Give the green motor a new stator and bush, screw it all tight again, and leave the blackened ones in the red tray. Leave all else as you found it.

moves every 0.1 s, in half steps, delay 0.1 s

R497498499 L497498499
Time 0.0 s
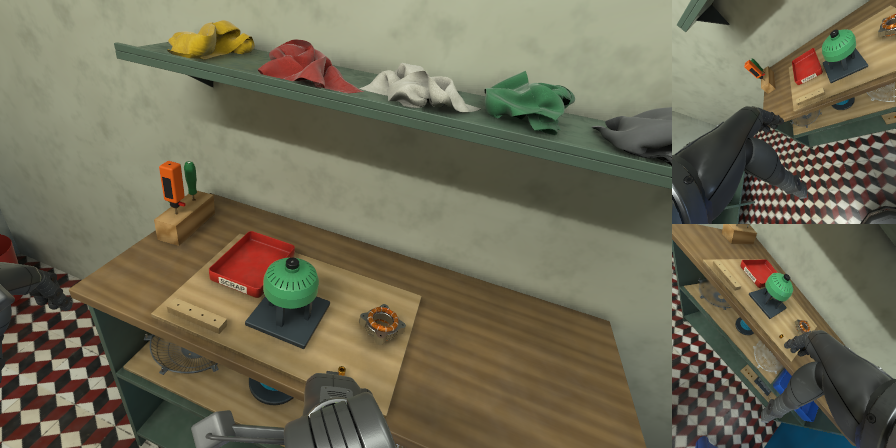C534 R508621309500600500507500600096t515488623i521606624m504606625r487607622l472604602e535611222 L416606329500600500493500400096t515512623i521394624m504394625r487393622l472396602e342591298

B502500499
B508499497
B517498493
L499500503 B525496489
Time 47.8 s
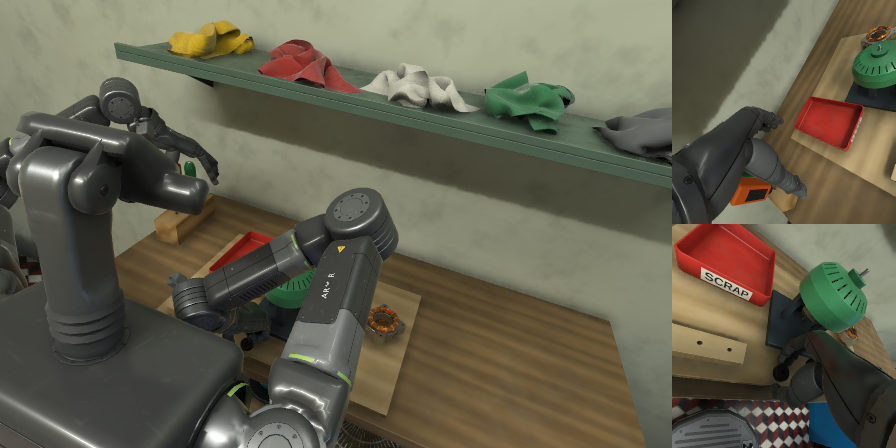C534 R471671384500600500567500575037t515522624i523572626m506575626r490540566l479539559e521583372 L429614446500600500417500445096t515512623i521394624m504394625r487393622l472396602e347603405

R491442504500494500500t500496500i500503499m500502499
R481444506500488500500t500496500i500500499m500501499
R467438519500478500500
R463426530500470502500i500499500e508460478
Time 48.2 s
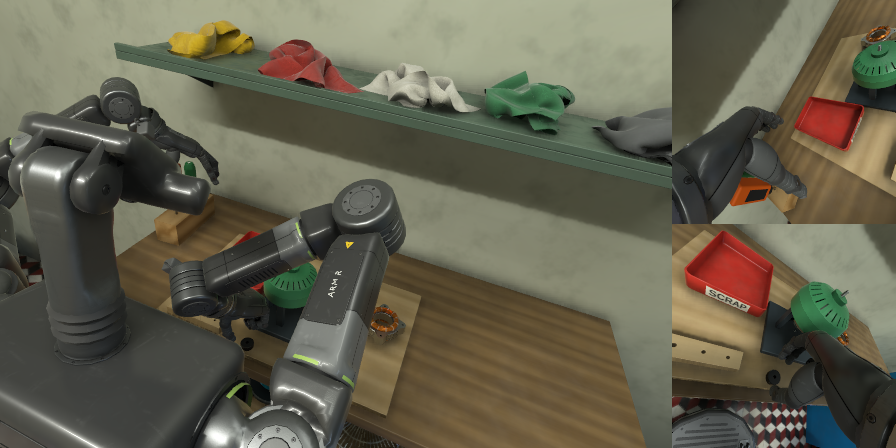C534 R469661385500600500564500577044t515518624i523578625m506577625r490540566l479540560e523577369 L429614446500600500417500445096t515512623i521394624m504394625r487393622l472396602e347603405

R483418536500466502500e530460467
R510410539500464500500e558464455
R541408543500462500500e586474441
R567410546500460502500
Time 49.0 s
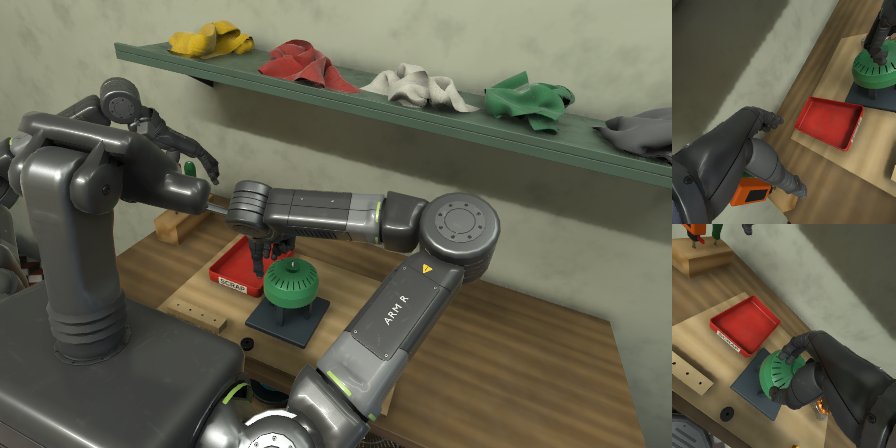C534 R481629402500600500518500598044t515517624i523577625m506577625r490540566l479540560e551570348 L429614446500600500417500445096t515512623i521394624m504394625r487393622l472396602e347603405

R547506519500482500500
R524516509500488498500
R509512502
hold
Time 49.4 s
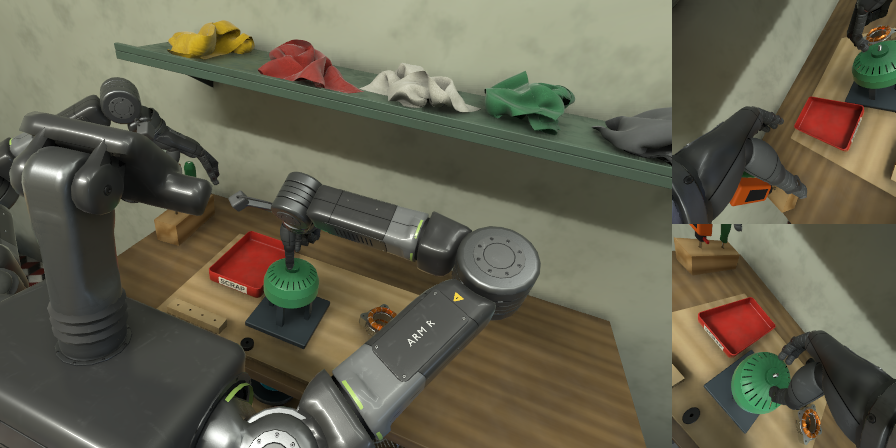C534 R492629407500600500504500600044t515517624i523577625m506577625r490540566l479540560e560577342 L429614446500600500417500445096t515512623i521394624m504394625r487393622l472396602e346603405

hold
R501502496
R502512498e502500500
R500522498e499504504
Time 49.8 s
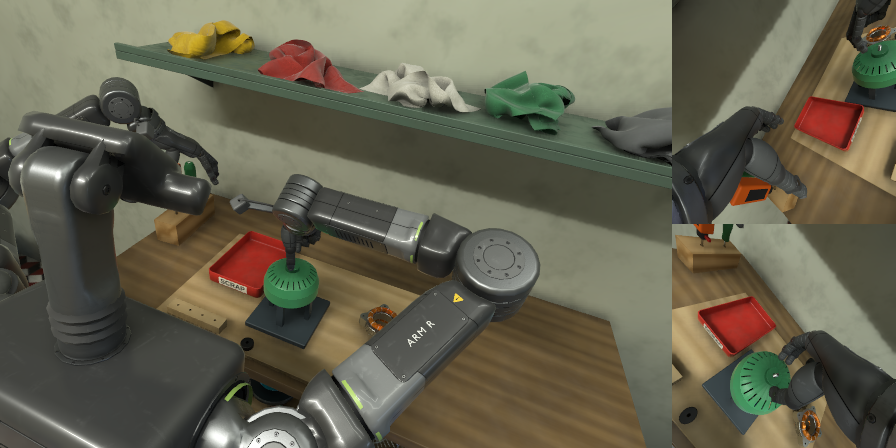C534 R492629408500600500503500600044t515517624i523577625m506577625r490540566l479540560e560577342 L429614446500600500417500445096t515512623i521394624m504394625r487393622l472396602e346603405

R500526498e501510506
R500524498500500502500e501512506
R500512498
hold
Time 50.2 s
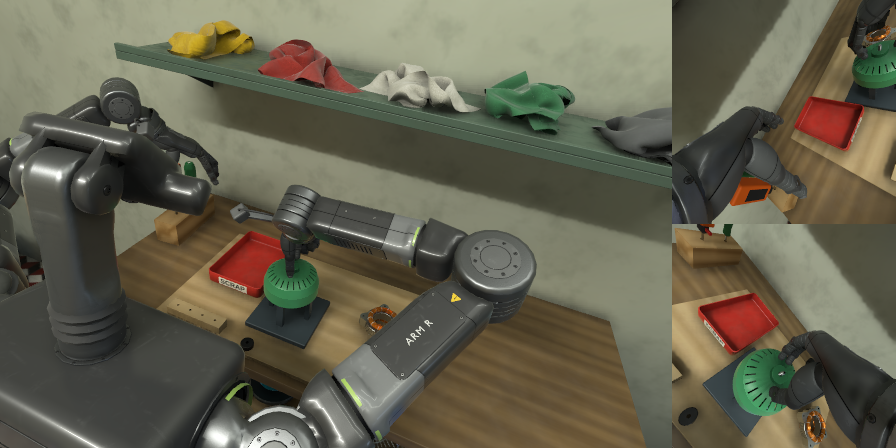C534 R492634408500600500503500600044t515517624i523577625m506577625r490540566l479540560e560579343 L429614446500600500417500445096t515512623i521394624m504394625r487393622l472396602e346603405

hold
R502498498t500503500i500498500m500498500
Rt500509500i500492500m500492500
Rt500512500i500488500m500489500
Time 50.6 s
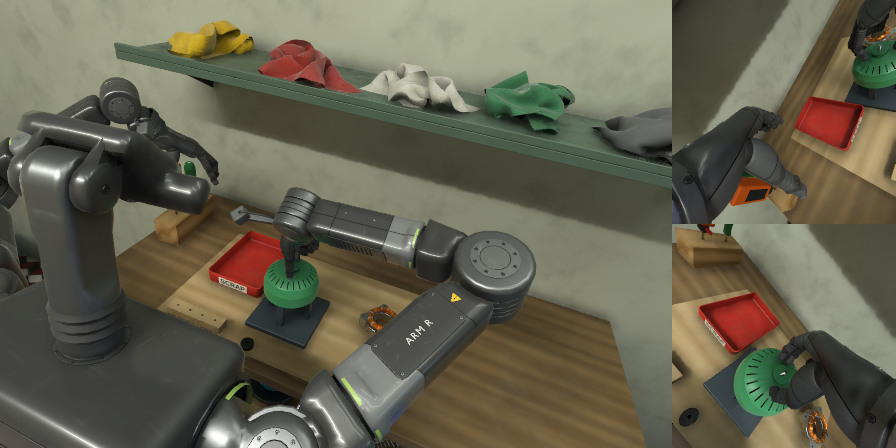C534 R492635408500600500503500600041t515519624i523575625m506576625r490540566l479540560e560579343 L429614446500600500417500445096t515512623i521394624m504394625r487393622l472396602e346603404

Rt500504500i500495500m500495500
Rt501509498i500497499m500497499r500500499l500500499
Rt501516495i499495498m499494497r500500497l500500497
Rt502521494i499492498m499491497
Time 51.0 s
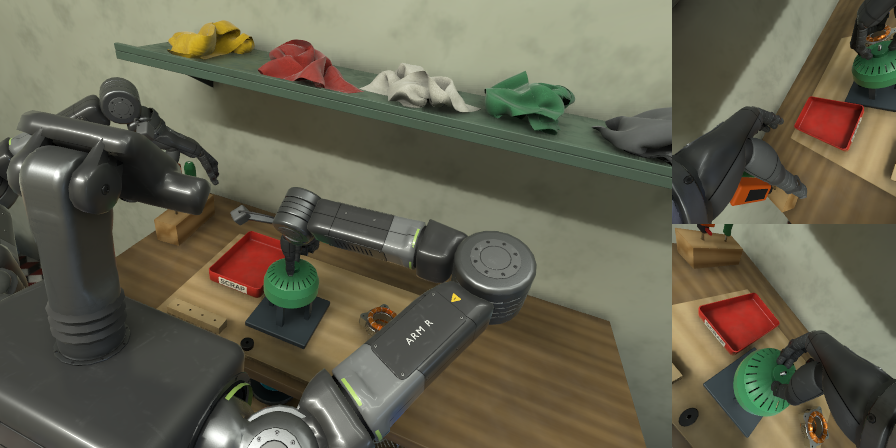C534 R492635408500600500503500600026t515527624i524567625m506569625r490540565l479540559e560579343 L429614446500600500417500445096t515512623i521394624m504394625r487393622l472396602e346603404

Rt501518495i499492498r500500497l501501497
Rt501518495i499491498m500490497r500500497
Rm500489497r500500497l501501498
Rt499512497i499494499m500492498r500500497l500500498
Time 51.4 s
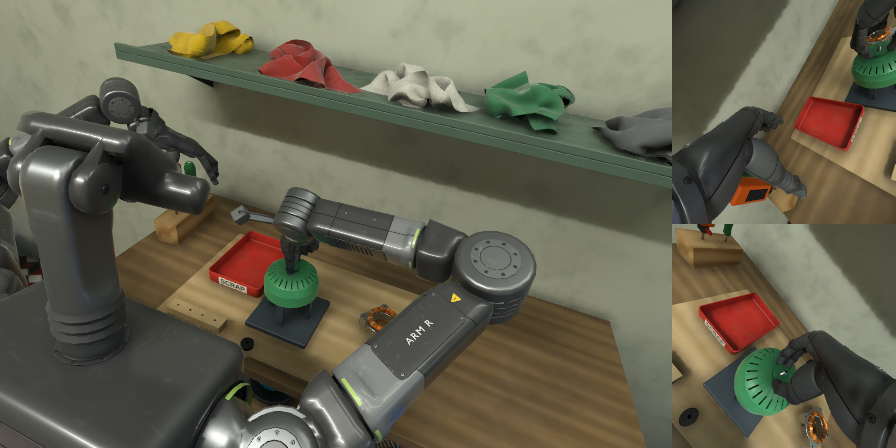C534 R492635408500600500503500600023t516529624i523566625m506568624r490540561l479540555e560579343 L429614446500600500417500445096t515512623i521394624m504394625r487393622l472396602e346603405

Rt500514496r500500497l500500498
R502484498t500518494i499492498m500491497l500500498
R502458498t500519494m500490497r499501498l500501498
R502432498t500516495i499493498m500491497
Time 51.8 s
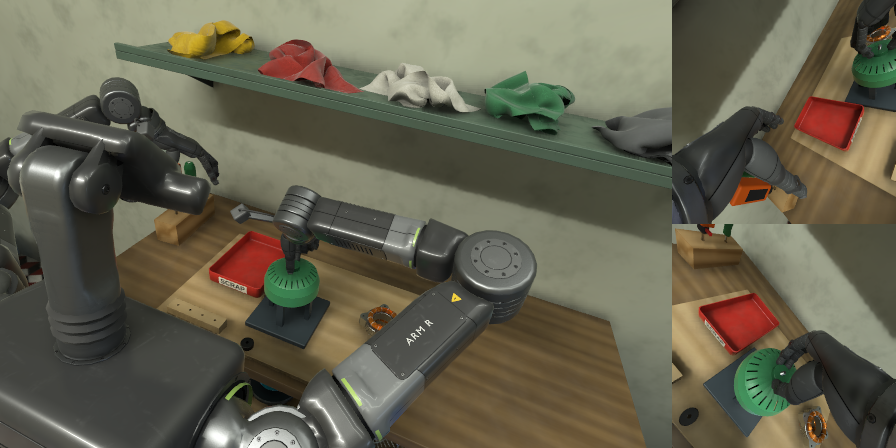C534 R492633408500600500503500600023t516529624i523565625m506568625r491540558l479541553e560579342 L429614446500600500417500445096t515512623i521394624m504394625r487393622l472396602e346603405

R502420498t499513496i499495498m500492497r500501499l500501498
R502422498t499512497m500493498r500501499
R502428498t499513496m500492497e487468488
R513442491t500516495i499494498m500491497r500502499
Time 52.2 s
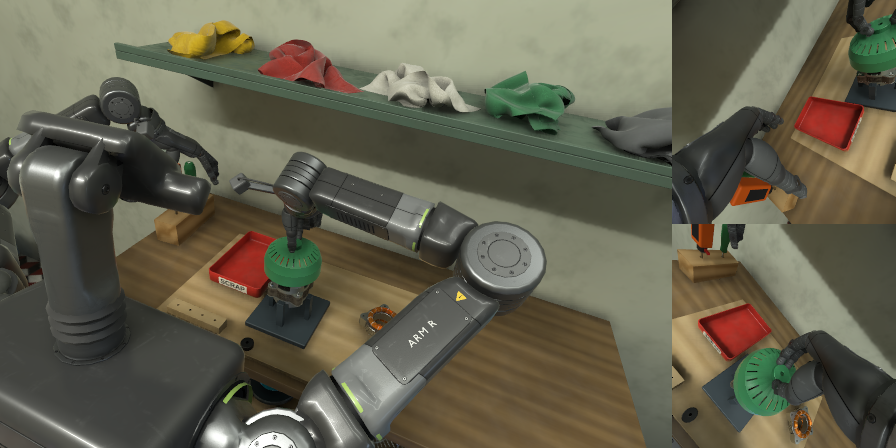C534 R492616408500600500503500600023t515528624i523565624m506568625r490542556l478542551e558571339 L429614446500600500417500445096t515512623i521394624m504394625r487393622l472396602e346603405

R533462481t500518494i499493498
R562482465t500519494i499492498m500490496
R590500449
R606518441t500515496i499494499m500491497e565548407
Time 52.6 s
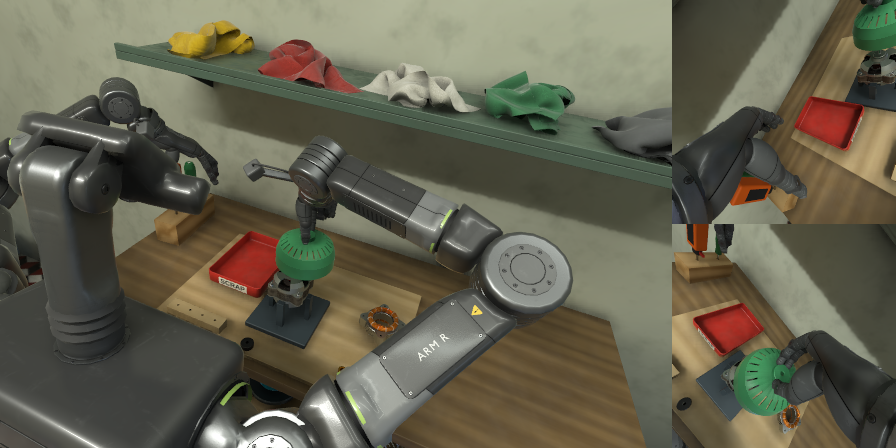C534 R501611403500600500503500600023t515529624i523565624m506568625r490543556l478542550e563572333 L428614446500600500417500445096t515512623i521394624m504394625r487393622l472396602e346603405

R614536438t500512497i499496499m500493498e562560395
R609548437e553564389
R604556438
R600562439i500495499
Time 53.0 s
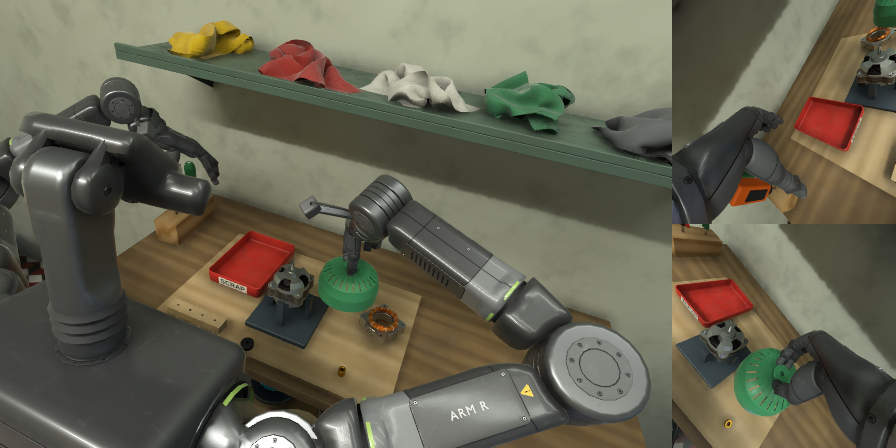C534 R524619391499600500503500600023t515528624i523565625m506568625r490543556l478542550e575583311 L429614446500600500417500445096t515512623i521394624m504394625r487393622l472396602e346603405

R599568437
R597568435
R595570434t499513497
R590568430
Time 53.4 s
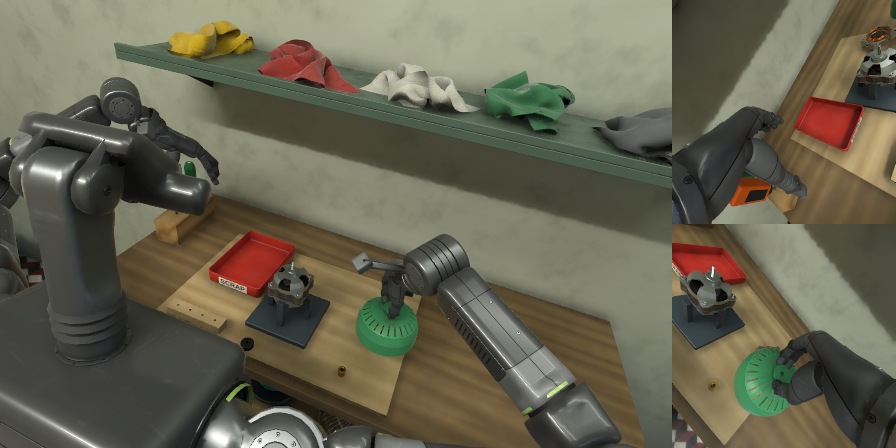C534 R547636376499600500503500600023t515528624i524565625m506568625r490543556l478542550e579603281 L429614446500600500417500445096t515512623i521394624m504394625r487393622l472396602e346603405

R587568425
R580564422m500492497
R570560424e455544409
R551552440t501513496e461536430
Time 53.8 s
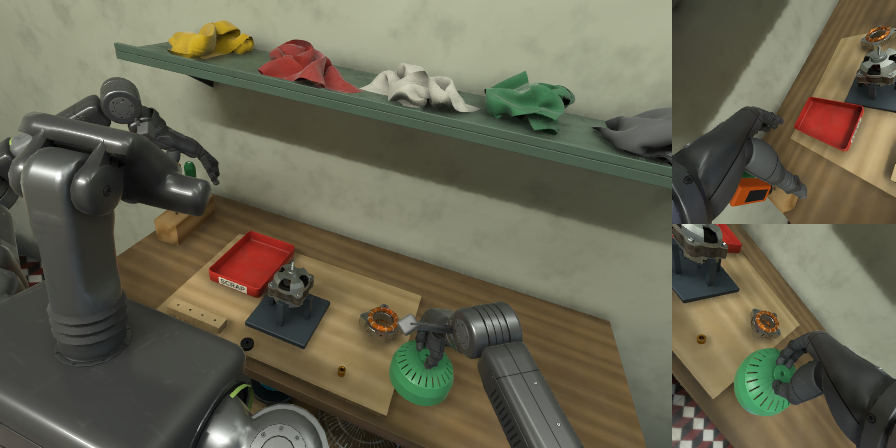C534 R562648362499600500503500600023t514528624i524565625m506568625r490543556l478542550e574611264 L429614446500600500417500445096t515512623i521394624m504394625r487393622l472396602e347603405

R529542463e475524460
R513534483
R503534493
R500524500t500506499i499498500m500496499
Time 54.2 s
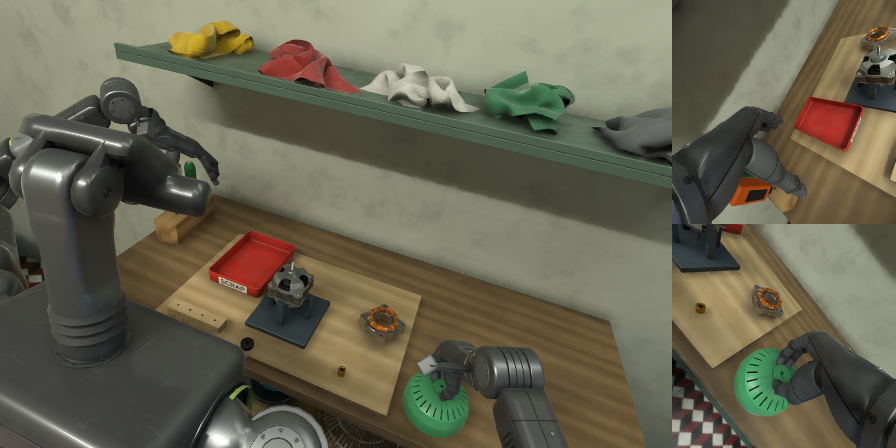C534 R568658355500600500503500600023t515528624i524565625m506568625r490543556l478542550e568617254 L429614446500600500417500445096t515512623i521394624m504394625r487393622l472396602e347603405

Rt499500500i500499500m500499500
Rt500499500i500501500m500501500
Rt500499500i500502500m500502500
Rt500499500i500503500m500503500
Rt500498500i500504500m500503500
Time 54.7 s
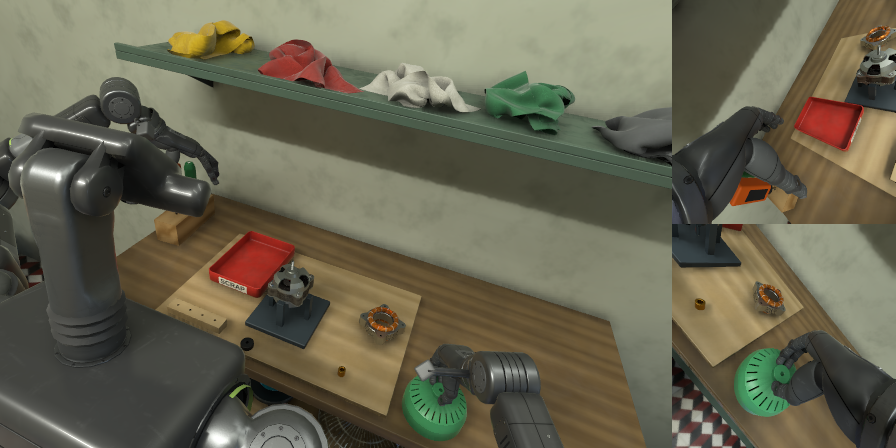C534 R568660355500600500503500600026t515526624i524566625m506569625r490543556l478542550e568617253 L429614446500600500417500445096t515512623i521394624m504394625r487393622l472396602e347603405

Rt500491500i500509500m500508500r500498504l500499503
Rt500490500i500509500m500509500r500499504
Rt500491499i500505500m500508500r500498507l501498506
Rt500498500l500499503
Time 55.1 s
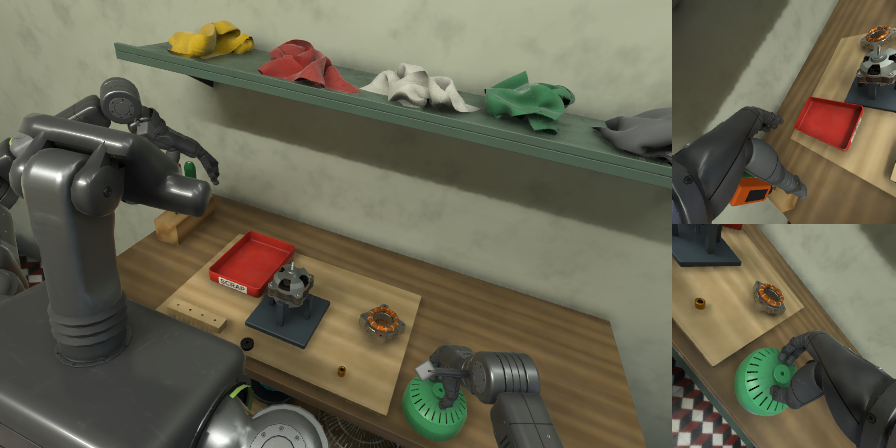C534 R568660355500600500503500600043t515518624i524575625m506578625r490542559l478541553e568617253 L429614446500600500417500445096t515512623i521394624m504394625r487393622l472396602e347603405

Rt500501500m500502501r500499505
Rm500498501r500500502l500500502
Ri500499500m500496500r500500502
Rt500501500m500495500
Rl500500502
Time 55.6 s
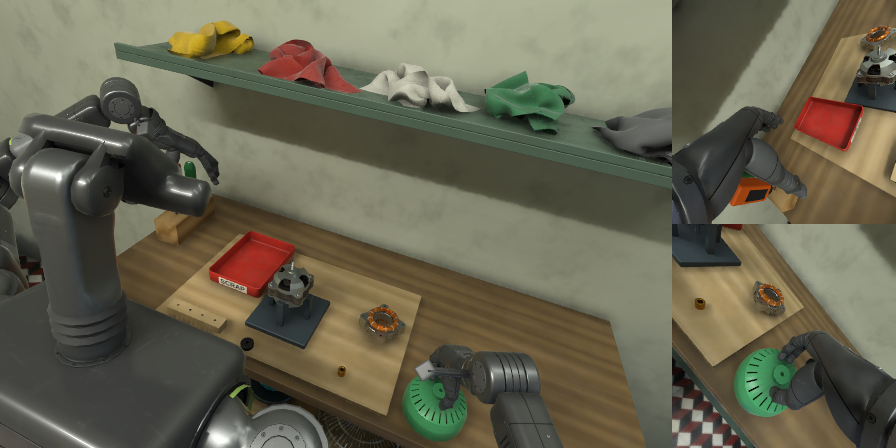C534 R568660355500600500503500600044t515518624i524576625m506579625r490540565l478540557e568616254 L429614446500600500417500445096t515512623i521394624m504394625r487393622l472396602e347603405

hold
Rt500503500i500499500m500498500l501499501
R498500500t501509499i499496500m500496499r500500498l501500499
Rt501514498i499493499m500494498r500500497l501500497
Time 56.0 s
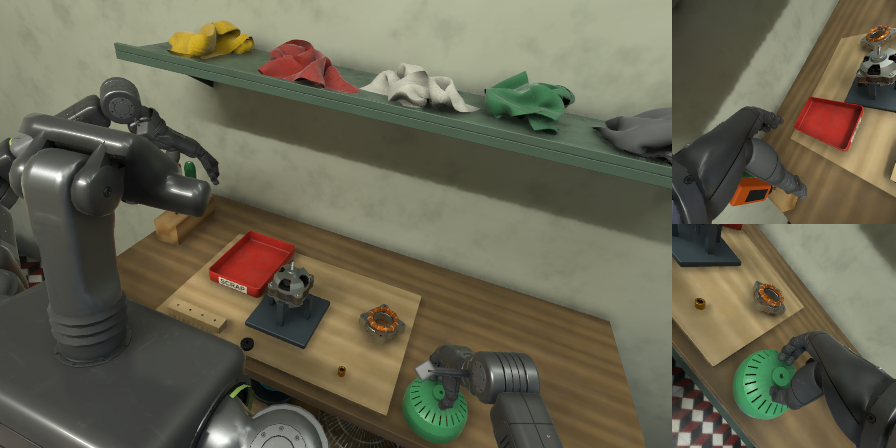C534 R568660355500600500503500600040t515519624i524574625m506575625r490540566l479539559e568616254 L429614446500600500417500445096t515512623i521394624m504394625r487393622l472396602e347603405

Rt501510499i500496500m500496499
Rt500504500i500497500m500497500r500500497l500500498
Rt500501500r500500497l500500498
Rl500500498
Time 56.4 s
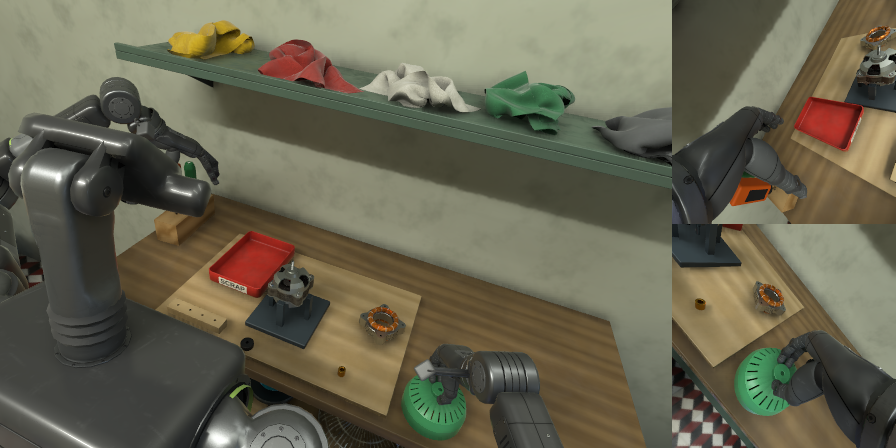C534 R568660355500600500503500600027t516527624i523570625m506570624r491540562l479540556e568616254 L429614446500600500417500445096t515512623i521394624m504394625r487393622l472396602e347603405

R500496500t500499500r499501498l500501498 L498498502500498500500t500498501i500502501m500503500r500503500l500502501
R500476500i500499500r499501500l500501500 L493498507502488498500t500492501i500508501m500508500r500508500l500506503
R500452500l500500501 L489498515503474495500t500489501i500511501m500512500r500512500l500508504
R496448501500496500500t500494501i500506501m500505501r500500502l500499502 L482498522505460495500t500488500i500512500m500512500r500512500
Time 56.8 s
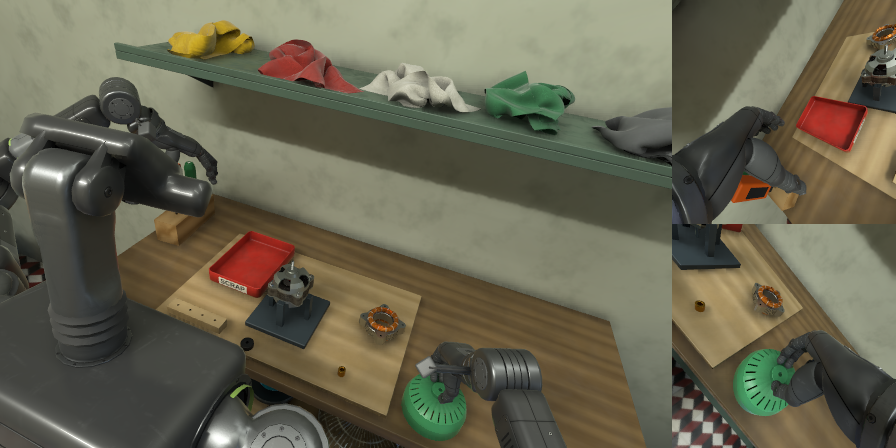C534 R568657355500600500503500600027t515526624i523568625m506569624r490541560l479541555e568616254 L428614447501600501420501440091t515506624i521401626m504400625r488399622l472400604e346603404

R495458503500490500500t500492501i501507501m500506501r500499505l500499504 L479498529505448495500t500488500i500511500m500512500r500512500l501505502
R493470506500480500500l501499504 L479498529507444494500t500493501i500503500m500502500r500506500l501507503
R495484503500482500500i500502500r500500502 L488498519505462497500t500498500i500501500m500501500r500501500l500508503
R496494501r500500501 Lt500498500m500501500r500502500
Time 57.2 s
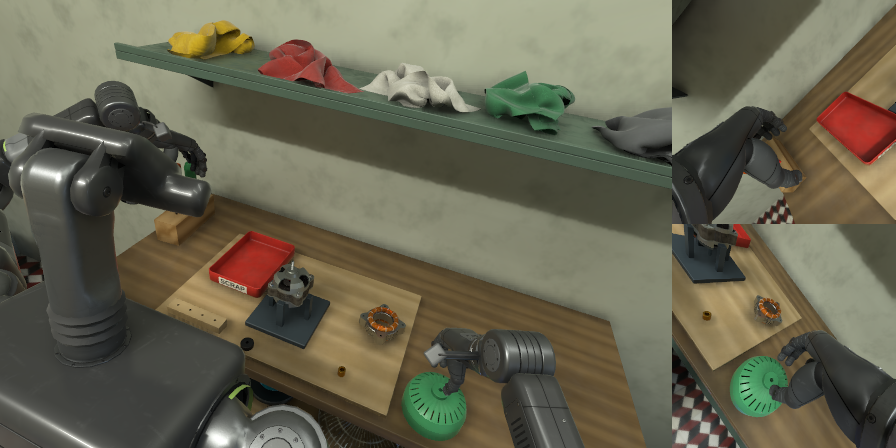C534 R567649356500600500493500600041t515519625i524575626m506575625r490540565l479539559e569615256 L425614453504600506446507416068t515494625i521411626m504410625r488412622l473408608e345603403

Lt501476498i500512500m500508500
L498498498500500500500t503456490i499523498m500513498
L498498500t500504500i500501500m500502500r500501500
L486498513504496497500t499519502i500493500m500498501r500502500l500501500
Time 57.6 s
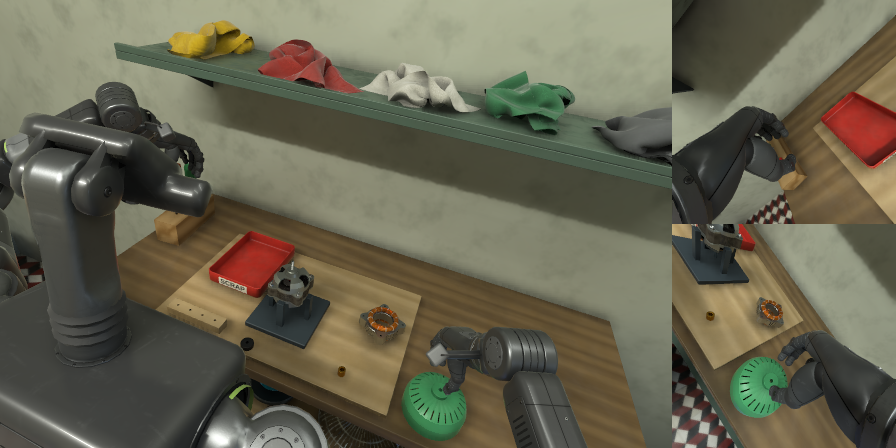C534 R567649356500600500492500600041t515518625i523575626m506575625r490540566l479539559e569615256 L424614453504600506448507415025t517464621i520427625m504420624r488414622l472412610e345603403

L472498532509488494500t498526503i501488500m500495501r500501500l501500500
L452498555516480490500
L438498574524472489500i500498500l500499500
L431498580528470488500
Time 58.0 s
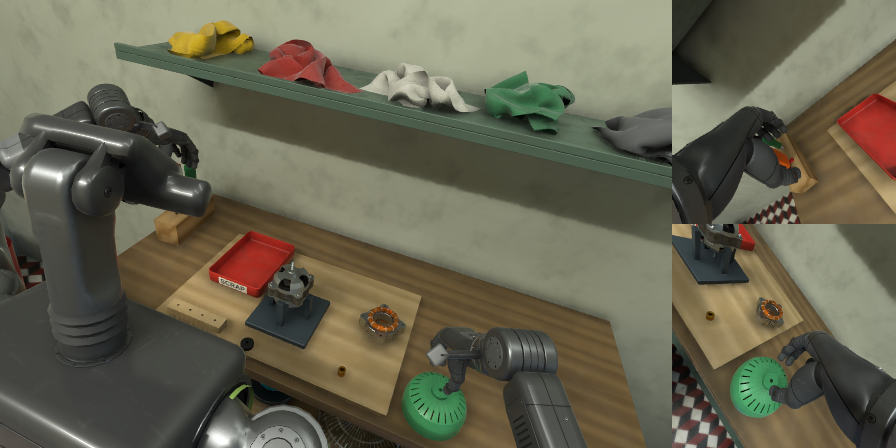C534 R567649356499600500492500600041t515518625i523575626m506575625r490540566l479539559e569615256 L418613462507599515458517411061t515491624i521415625m504415625r488415622l473412610e342604401

L432498577529470490500
L445496562523476493500l500498499
L463496547518484496500
L479498527510490498500
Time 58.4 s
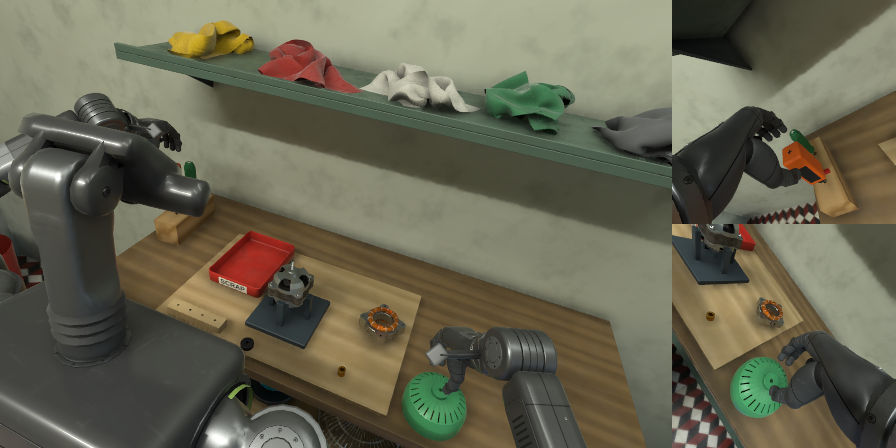C534 R567649356500600500492500600041t515518625i523575626m506575625r490540566l479539559e569615256 L405613477509594534477535409062t515492624i521415625m504415625r488415622l473412610e337608396

hold
Ll499497499
hold
Ll499497499
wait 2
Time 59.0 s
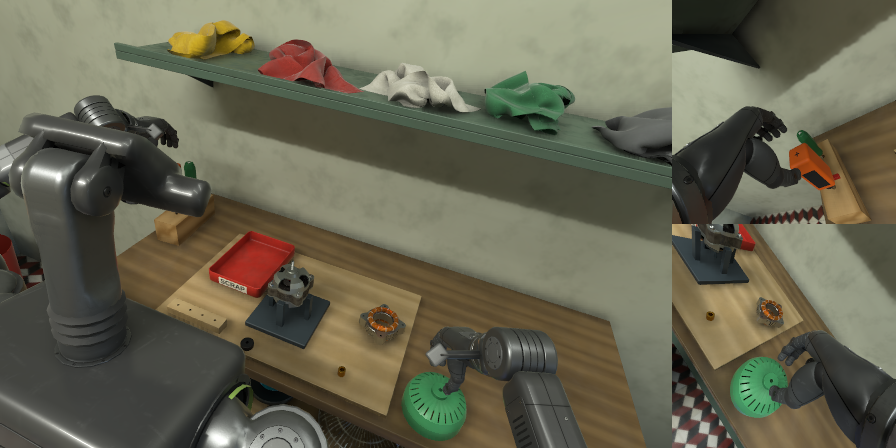C534 R567649356500600500492500600041t515518625i523575626m506575625r490540566l479539559e569615256 L403613479508593537480537409062t515492624i521415625m504415625r488415622l473413610e336608396

L498498502
hold
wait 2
L499500496494506501500
L499504496486514503500
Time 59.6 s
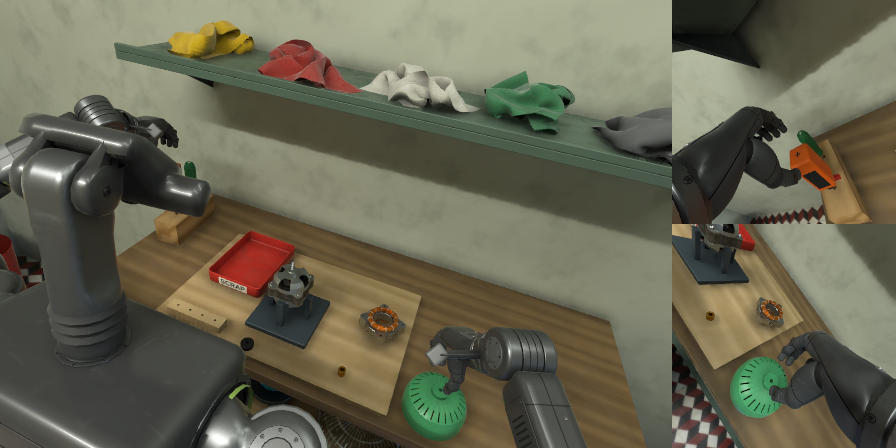C534 R567649356500600500492500600041t515518625i523575626m506575625r490540566l479539559e569615256 L403613480508593536480537409062t515492624i521415625m504415625r488415622l473413610e336608396

L500510502479522506500
L504518509473528510500
L508530517470532512500e533488530
L508542521470532514500
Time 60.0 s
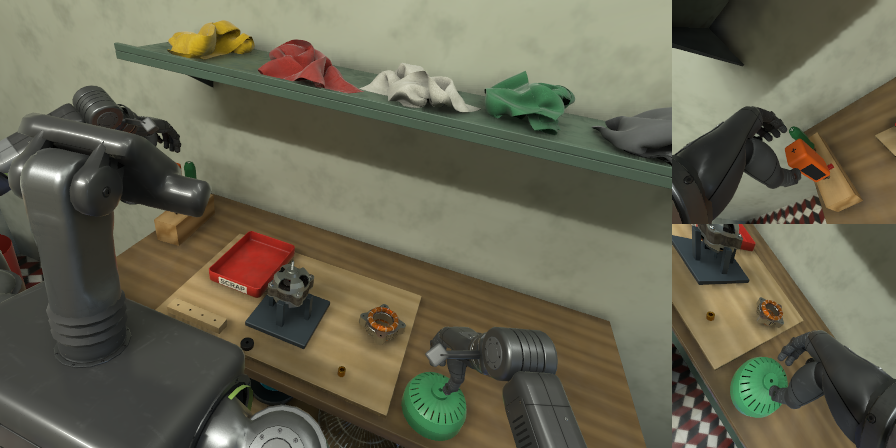C534 R567649356500600500492500600041t515518625i523575626m506575625r490540566l479539559e569615256 L403615480508597522465523409062t515492624i521415625m504415625r488415622l473413610e339607399

L505554513474528513500
L502564502480522512500
L500564498488512509500
L500558498
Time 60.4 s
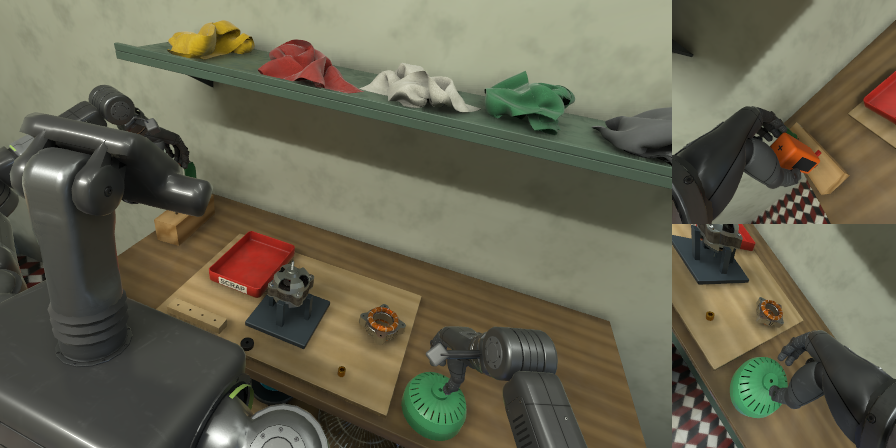C534 R567649356500600500492500600041t515518625i523575626m506575625r490540566l479539559e569615256 L405628482501600501445501416062t515492624i521415625m504415625r488415622l473413610e346608404

L500550498500502500500
L498540498t500497500i500503500m500503500r500503500l500498499
L498522498t500495500i500505500m500505500r500505500l500501499
L500508498t500495500i500505500m500505500r500505500l499500499
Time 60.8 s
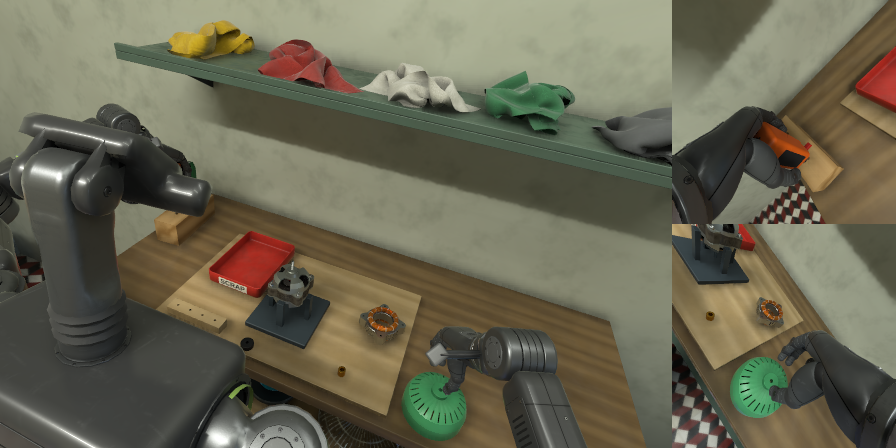C534 R567649356500600500492500600041t515518625i523575626m506575625r490540566l479539559e569615256 L405637481500600500444500417061t515491624i521415625m504416625r488415622l473414610e344611403

Lt500495500i500499500m500505500r500505500l499499499
Lt500496500i500497500m500505500r500505500l499497498
Lt500496500m500505500r500505500l499497498
Lt500496500m500505500r500505500l499492498
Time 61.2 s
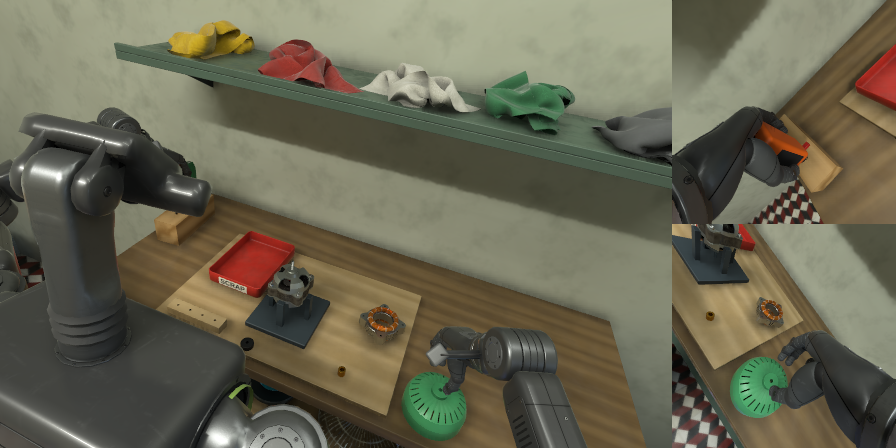C534 R567649356500600500492500600041t515518625i523575626m506575625r490540566l479539559e569615256 L405639481500600500444500417050t515485624i521417625m504422625r488422622l473418611e344611403

Lt500496500m500505500r500505500
Lt500496500m500505500r500505500
Lt500501500m500501500r500502500
Lt501486497i500509499m500504498r500499500
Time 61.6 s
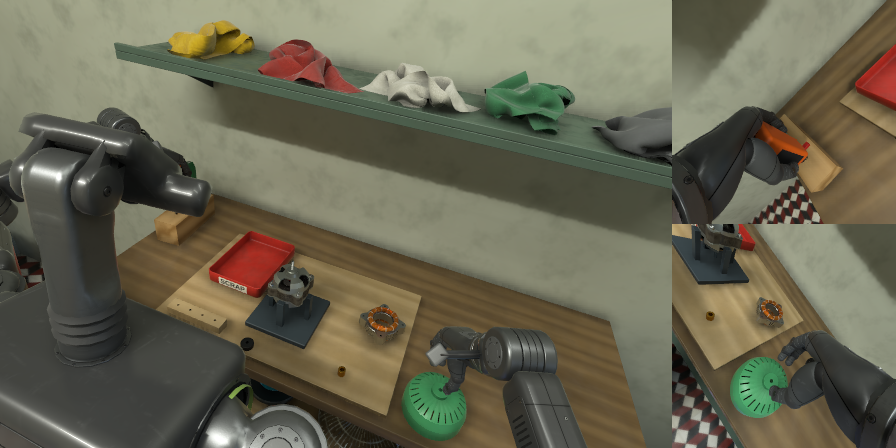C534 R567649356500600500492500600041t515518625i523575626m506575625r490540566l479539559e569615256 L405639481500600500444500417044t515481624i521416625m504427626r488429622l472410609e344611403

Lt502470491i500517498m500508497l500501500
Lt504460485i500521497m500512496l500502501
L500496500i500515498m500513496
Lt504460484i499518497m501516495r500502500l500502501
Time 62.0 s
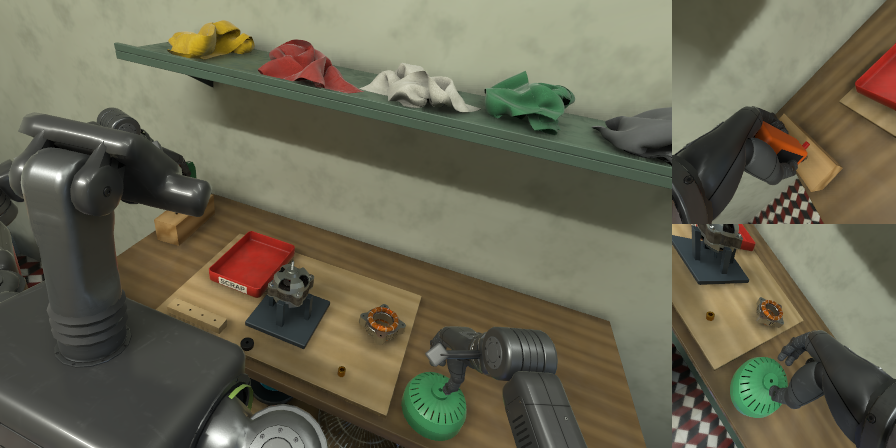C534 R567649356500600500492500600041t515518625i523575626m506575625r490540566l479539559e569615256 L404639481500600500444500417037t515478624i521423625m504428625r488428622l472411609e344611403

Lr500503500l500501500
hold
L500496500l500499500
hold
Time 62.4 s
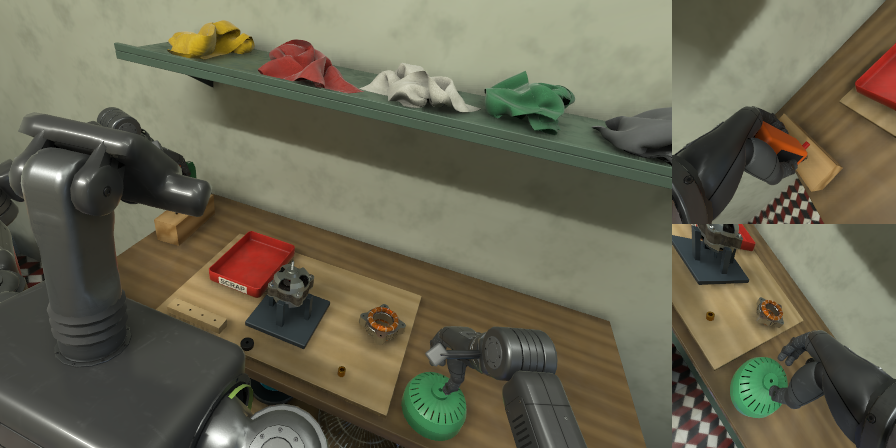C534 R567649356500600500492500600041t515518625i523575626m506575625r490540566l479539559e569615256 L404639481500600500444500417037t515478624i521423625m504428625r488430622l473415610e344611403

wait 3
L500494500
hold
hold
R485486515500498502500t500495500i500505500m500505500 L502468498
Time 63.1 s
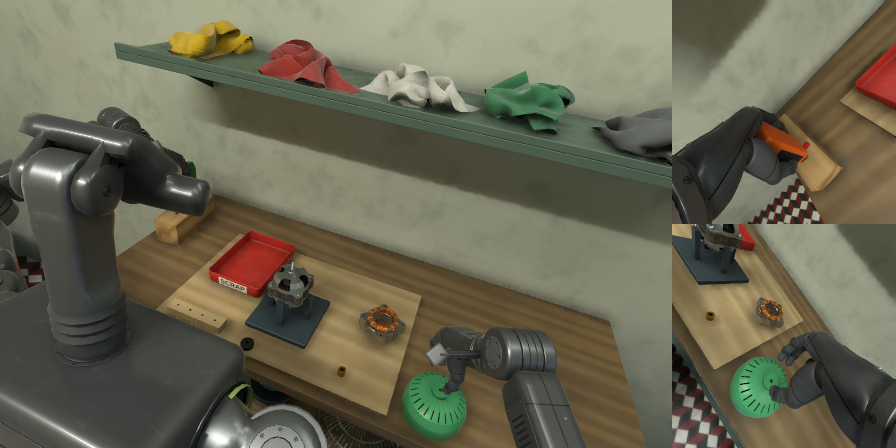C534 R567649356500600500492500600041t515518625i523575626m506575625r490540566l479539559e569615256 L404638481500600500444499417037t515478624i521424625m504428625r488430622l472413610e344611403

R468472533499496506500t500490500i500510500m500511500 L502440498
R454456552499494515500t500488500i500512500m500512500 L500420500
R444446567498494521500 L500418500
R436440575497492527500 L505430495502502500500e509472504
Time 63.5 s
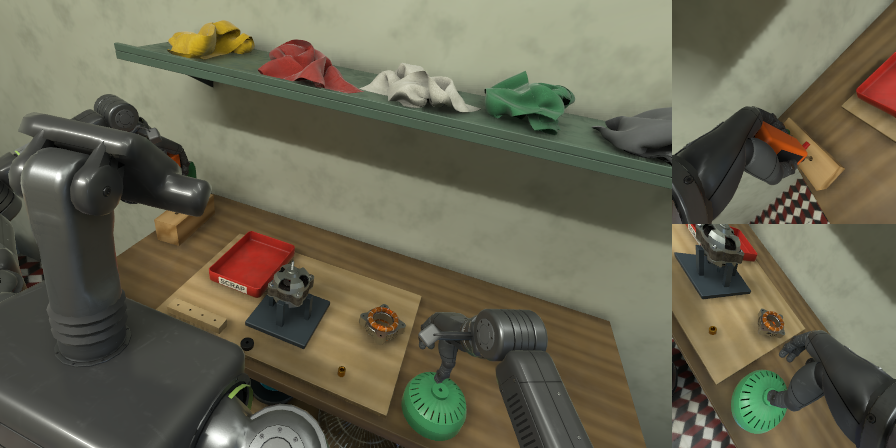C534 R561644362495600499490500599060t515510625i523585626m506585625r490540566l479539559e573612263 L405629481500600500444500417037t515478624i521424625m504428625r488430622l472413610e346609405

R432438577496488529500 L514450487504504499500
R430438578495488534500 L532468469505508497500
R428438578495488534500e510456598 L555472450507514496500
R428440576493488536500e506460601 L577476429509520496500
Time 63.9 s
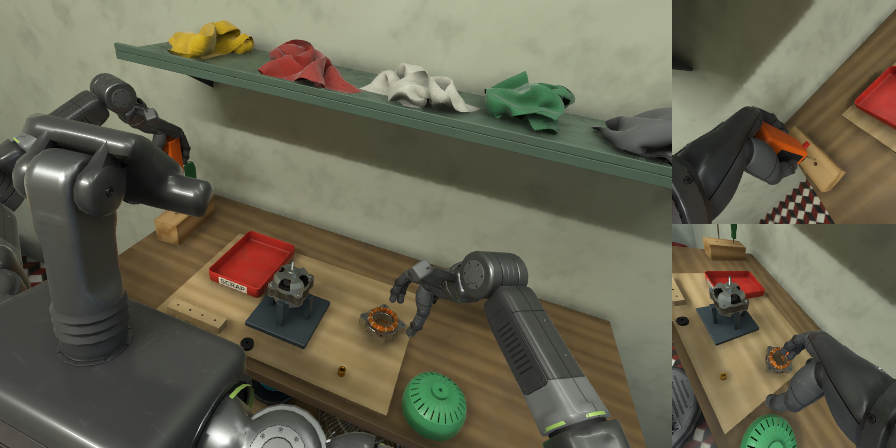C534 R547632379474597495482501598067t515505625i523588626m506588625r490540566l479539559e579604283 L408618479501600502442502419037t515477624i521423625m504428626r488430622l472413610e348604406

R430442576493486536500e499466602 L591478418511524494500
R430444578493486534500e491470606 L600480412511526494500
R433438579492488532500e485472605 L599480414511528494500
R435434579492490530500e477476607 L601478414512532491500
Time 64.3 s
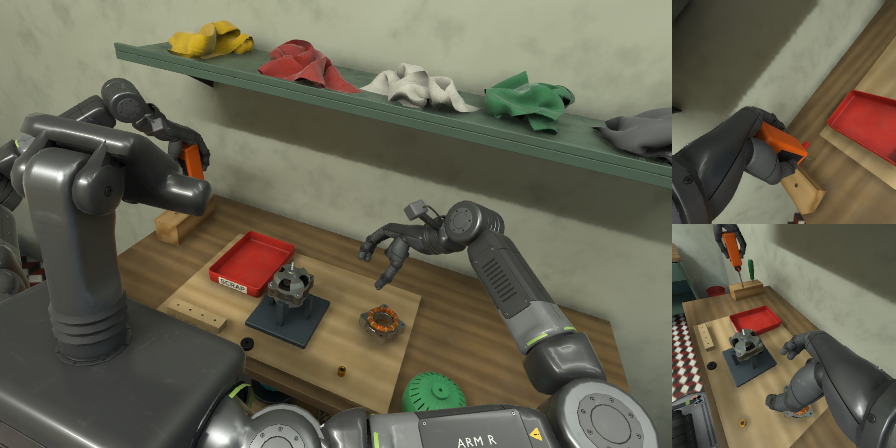C534 R529618397450585484471501596067t515505625i523588626m506588625r490540566l479539559e578594311 L429614462506599510428511432037t515477624i521423625m504428626r488430622l472413610e349604406

R437436578492490528500e468480605 L599476414512534489500
R440436574493492526500 L596474413512534487500
R445440569492492522500 L598472412513536485500
R453456550493494518500 L596474413511536485500
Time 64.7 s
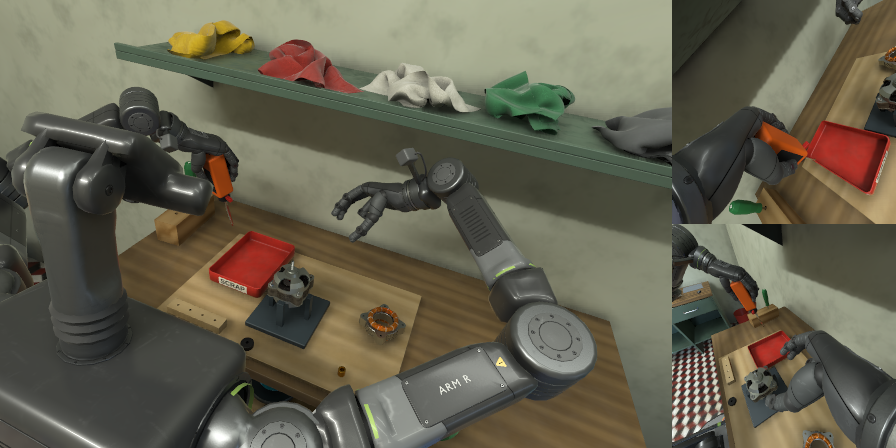C534 R517606412437574476465500594068t515505625i523588626m506588625r490540566l479539559e573591327 L447610446515598516416521449037t515477624i521423625m504428626r488430622l472413610e353604409

R460474535497496513500e474514554 L597474415509534486500
R468496511498498509500e489520527 L599474414509532486500e557494527
R470516494e501516506 L599474414507530486500e563492526
R470524484500500502500 L594472419506524489500e568488525
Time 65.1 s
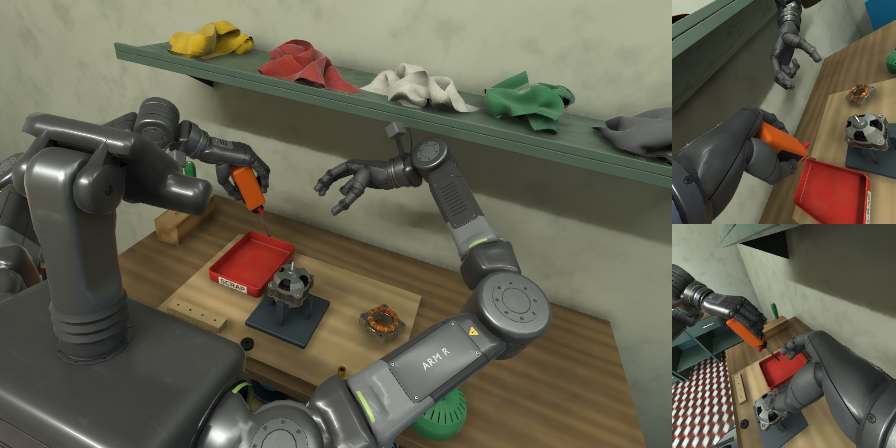C534 R508600420431566471461500592068t515505625i523588626m506588625r490540566l479539559e568592339 L468606429529594518409533473037t515477624i521423625m504428626r488430622l472413610e363604414

R470526484 L585476425504520491500e574488522
R482518490 L566482442503512493500e561492516
R491504496 L545486460501506496500e543492510
L522492479e524496505
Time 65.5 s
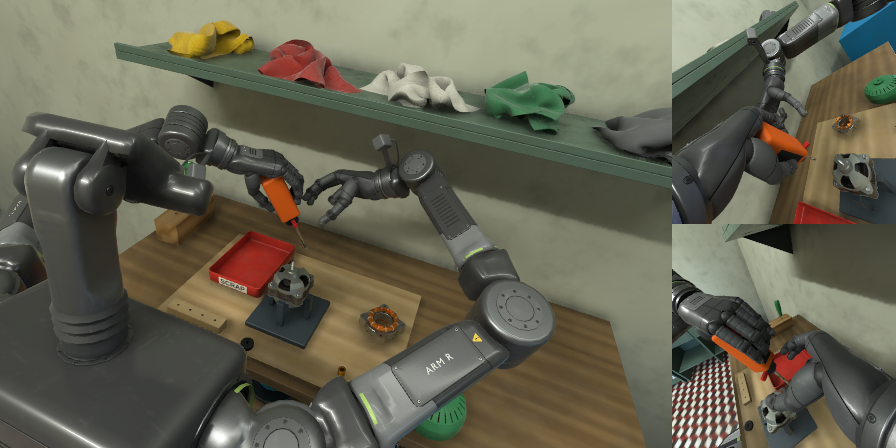C534 R503605417430566471461500592068t515505625i523588626m506588625r490540566l479539559e569594337 L486601414537591516409539488037t515477624i521423625m504428626r488430622l472413610e377601418

Le504496501
hold
hold
hold
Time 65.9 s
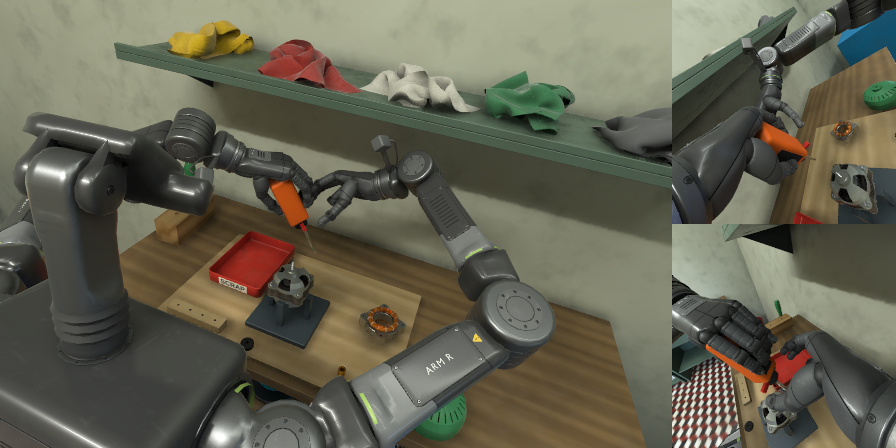C534 R502605417430566471461500592068t515505625i523588626m506588625r490540566l479539559e569594337 L490601412538591516409540488037t515477624i521423625m504428626r488430622l472413610e380600419

hold
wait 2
L495496497
hold
hold
